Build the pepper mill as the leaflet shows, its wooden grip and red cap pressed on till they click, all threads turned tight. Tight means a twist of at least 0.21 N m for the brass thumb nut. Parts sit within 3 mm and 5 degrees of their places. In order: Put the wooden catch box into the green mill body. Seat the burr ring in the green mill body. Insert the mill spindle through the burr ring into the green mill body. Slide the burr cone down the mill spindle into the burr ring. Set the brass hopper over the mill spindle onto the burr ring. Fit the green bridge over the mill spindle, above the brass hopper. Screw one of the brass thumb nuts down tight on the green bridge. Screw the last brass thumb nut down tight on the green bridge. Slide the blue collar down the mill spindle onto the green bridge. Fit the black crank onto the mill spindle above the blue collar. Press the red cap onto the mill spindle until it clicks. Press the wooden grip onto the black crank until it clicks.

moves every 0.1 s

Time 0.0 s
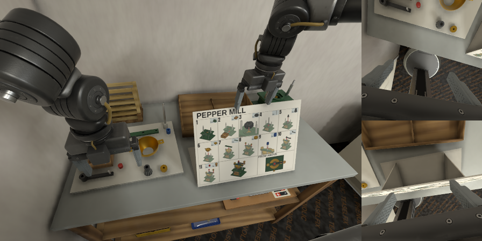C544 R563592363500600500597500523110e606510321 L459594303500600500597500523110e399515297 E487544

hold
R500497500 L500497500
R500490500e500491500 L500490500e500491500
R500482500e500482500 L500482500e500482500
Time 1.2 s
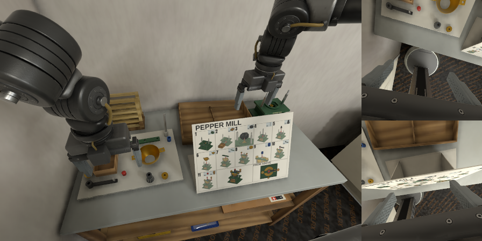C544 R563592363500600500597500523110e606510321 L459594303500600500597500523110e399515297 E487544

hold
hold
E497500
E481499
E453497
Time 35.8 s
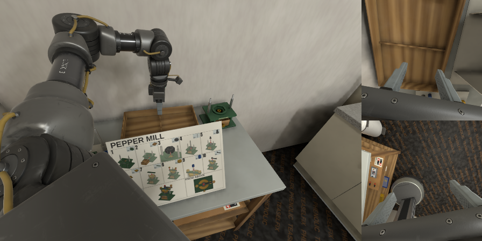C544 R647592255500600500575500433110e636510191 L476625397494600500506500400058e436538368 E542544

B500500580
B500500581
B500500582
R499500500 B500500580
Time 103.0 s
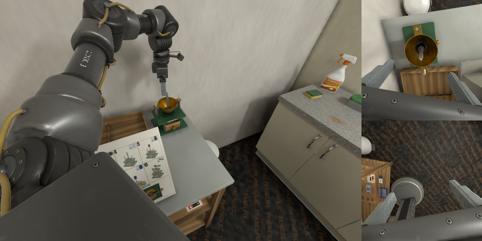C544 R647592255500600500575500433110e637511195 L479611421500600500504500400110e451530368 E542544

hold
hold
hold
L500501500
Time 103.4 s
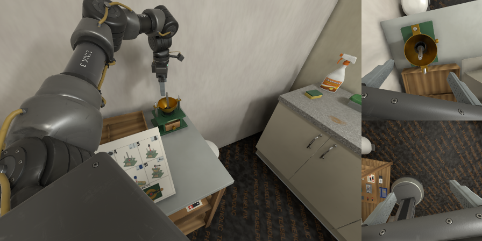C544 R647592255500600500575500433110e637511195 L479611421500600500502500400110e450530368 E542544

hold
hold
L500500500
hold
L500500500
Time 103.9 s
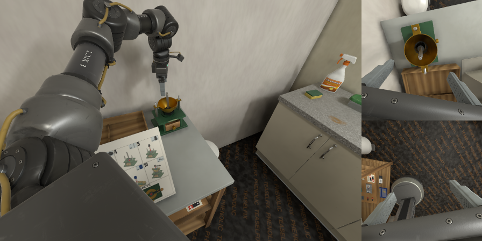C544 R647592255500600500575500433110e637511195 L479611421500600500502500400110e451530368 E542544

hold
hold
B500500502
B500500509
B500500520
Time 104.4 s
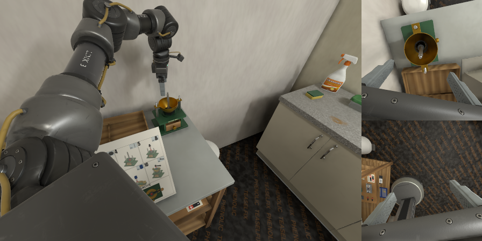C544 R647592255500600500575500433110e637511195 L479611421500600500502500400110e450530368 E542544

R499500501 B500500531
R498499502 L497501501 B500500540
R498499502 B500500549
B500500557
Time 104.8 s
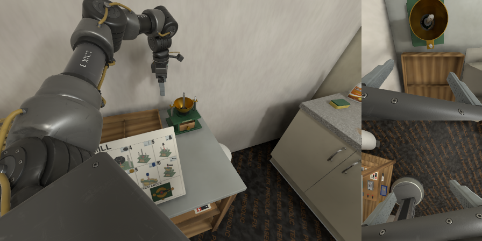C544 R647592255500600500575500433110e637511195 L479611421500600500502500400110e450530368 E542544

L499500500 B500500564
R500500500 B500500570
R499499501 L498500499 B500500574
B500500578
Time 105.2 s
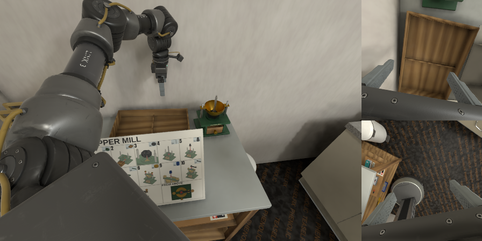C544 R647592255500600500575500433110e637511196 L478611421500600500502500400110e450530368 E542544

B500500578
B500500578
B500500578
B500500576
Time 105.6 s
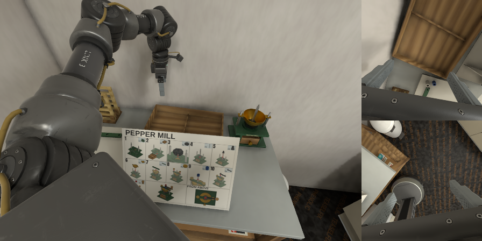C544 R647592255500600500575500433110e637510196 L478612421500600500502500400110e450530367 E542544

L500499500 B500500571
B500500565
R500500499 B500500559
L501499499 B500500552
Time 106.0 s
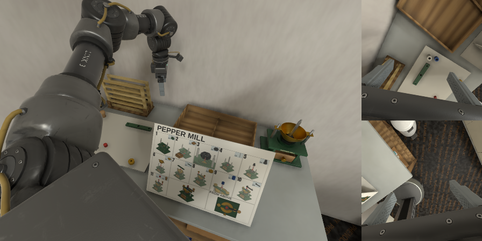C544 R647592255500600500575500433110e637510196 L478612421500600500502500400110e450530367 E542544

L501499499 B500500543
R501500498 L502499499 B500500534
B500500524
B500500513
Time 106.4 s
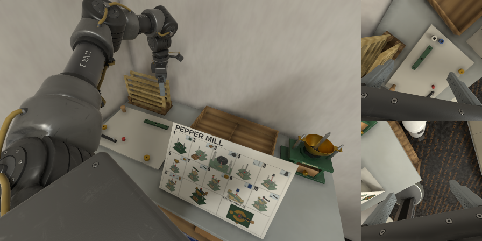C544 R647592255500600500575500433110e637510195 L479611421500600500502500400110e450530367 E542544

R501501498 L503500499
hold
R501500499 L501499499
hold
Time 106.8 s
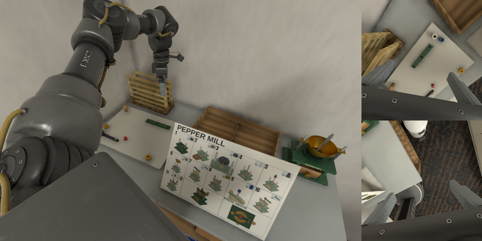C544 R647592255500600500575500433110e637511195 L479611421500600500502500400110e450530368 E542544

hold
L496505499500504500483
L493513498500507500465
L490529498500509500500
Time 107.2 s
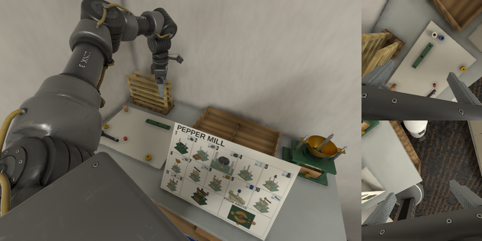C544 R647592255500600500575500433110e637511195 L478614421500600500497500400106e449531368 E542544

L489545497500511500460
L488553498500512500466e486533504
L488553498500512500463e490537504
L488552498500511500500e492535503
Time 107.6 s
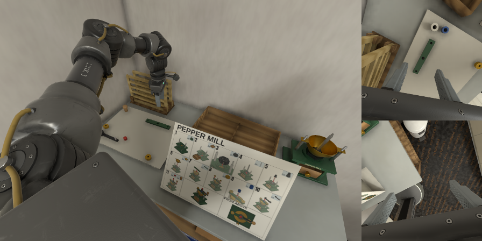C544 R647591255500600500575500433110e637510195 L474632420500600500482500402056e444544370 E542544

L489551497500511499500e494533501
L489550497500511499500
L489547497501510500500
L492537498501508500500
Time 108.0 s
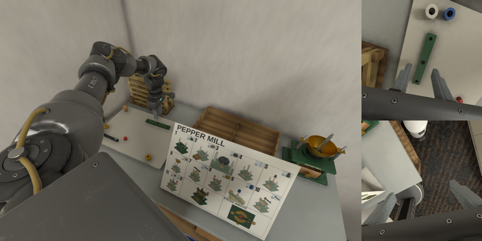C544 R647592255500600500575500433110e637511195 L468657418500600500464500407040e443558370 E542544

L495525499500506500500
L497511499
L499503499
hold
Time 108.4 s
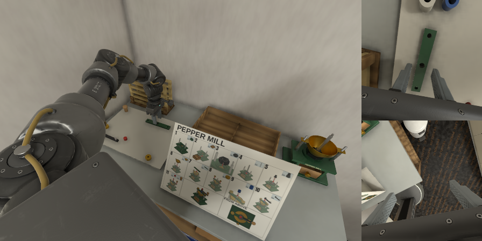C544 R647592255500600500575500433110e637511195 L466664418500600500459500409040e444562370 E542544

hold
hold
hold
L500499500
hold
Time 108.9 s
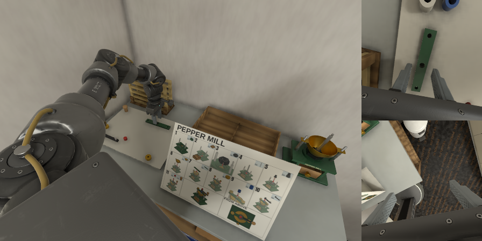C544 R647592255500600500575500433110e637511195 L467664418500600500459500409040e444562370 E542544

L500499500
hold
hold
L500507500
L500513499
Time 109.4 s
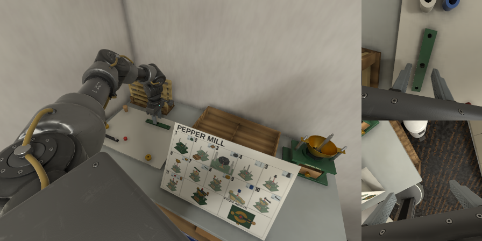C544 R647592255500600500575500433110e637511195 L467665418500600500459500409040e444563370 E542544

L500516499501500500500
L500515500
L499510500
L500505500
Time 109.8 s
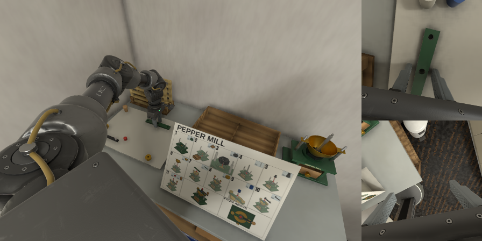C544 R647592255500600500575500433110e637511195 L466671418500600500459500409040e446567369 E542544

L500501500
hold
L500500500500500500460
L500500500
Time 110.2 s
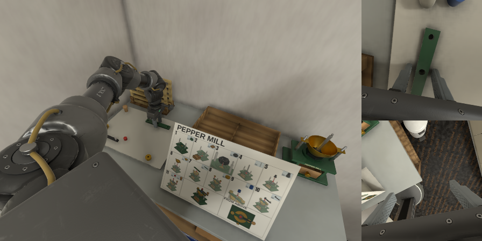C544 R647592255500600500575500433110e637511195 L467671418500600500459500409037e446567369 E542544

hold
hold
hold
hold
L500481500500498500500
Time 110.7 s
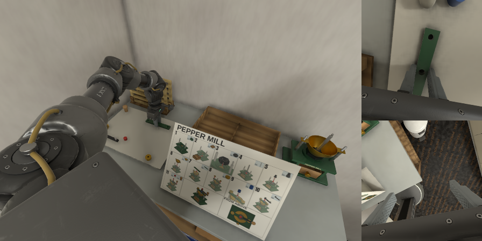C544 R647592255500600500575500433110e637511195 L467671418500600500459500409024e446567369 E542544

L501462500500495500500
L503450501500491499500
L504446501500488500500
L505444502500487500500
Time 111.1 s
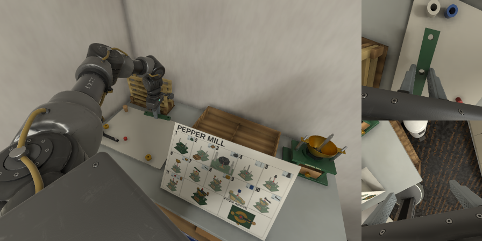C544 R647592255500600500575500433110e637511195 L468652419500600501471501404024e441556369 E542544

L506444502500487500500
L505446502499486500500
L505446502499486500500
L505447502500487500500e505467497
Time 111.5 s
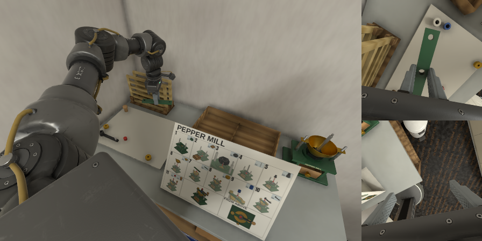C544 R647592255500600500575500433110e637511195 L469629419500600500491500400024e439545369 E542544

L505449502500488500500e508465496
L504460501500490500500e508472496
L503473500500493500500
L501486500
